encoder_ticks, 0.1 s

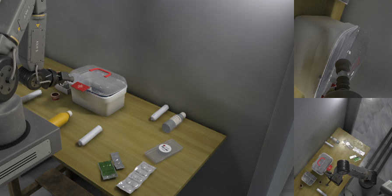R joints -25 48 12 136 35 -74 49, 471 176 859, 92 0 -39, 32 57 75, 0. Torso joints 497. Base. Camera -257 -699 1443, 71 49 -51, 59 -80 6
1764,2591,2183,3592,2449,1204,2605,0,497,0,0,2048

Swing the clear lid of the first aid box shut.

1757,2620,2178,3583,2442,1164,2619,0,497,0,0,2048
